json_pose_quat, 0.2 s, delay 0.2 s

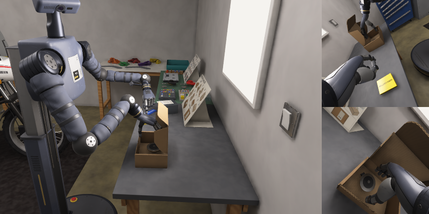R 465 12 900, 2 0 -100, 99 14 2, 82, tips 15 0 124, 22 100 125, 4 94 125, -13 93 122, -28 93 107. L 430 362 896, 4 -12 -99, -26 96 -12, 0, tips 33 -79 95, 29 -110 121, 5 -40 64, -10 -38 58, -22 -37 55. Base. Camera 526 -1066 1487, 0 93 -37, 100 1 2
{"right": {"position": [0.465, 0.012, 0.900], "rotation": [0.004, 0.655, 0.755, 0.006], "gripper": 0.082, "thumb": [0.015, 0.000, 0.124], "index": [0.022, 0.100, 0.125], "middle": [0.004, 0.094, 0.125], "ring": [-0.013, 0.093, 0.122], "little": [-0.028, 0.093, 0.107]}, "left": {"position": [0.430, 0.362, 0.896], "rotation": [0.010, -0.131, 0.989, -0.062], "gripper": 0.000, "thumb": [0.033, -0.079, 0.095], "index": [0.029, -0.110, 0.121], "middle": [0.005, -0.040, 0.064], "ring": [-0.010, -0.038, 0.058], "little": [-0.022, -0.037, 0.055]}, "base": [0.000, 0.000, 0.000]}

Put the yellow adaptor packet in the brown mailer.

{"right": {"position": [0.404, -0.078, 0.927], "rotation": [0.028, 0.626, 0.779, 0.034], "gripper": 0.089, "thumb": [0.015, -0.005, 0.124], "index": [0.021, 0.099, 0.125], "middle": [0.004, 0.099, 0.125], "ring": [-0.013, 0.099, 0.122], "little": [-0.028, 0.098, 0.106]}, "left": {"position": [0.429, 0.363, 0.866], "rotation": [0.001, -0.130, 0.992, -0.002], "ring": [-0.010, -0.037, 0.059], "little": [-0.022, -0.038, 0.055]}}
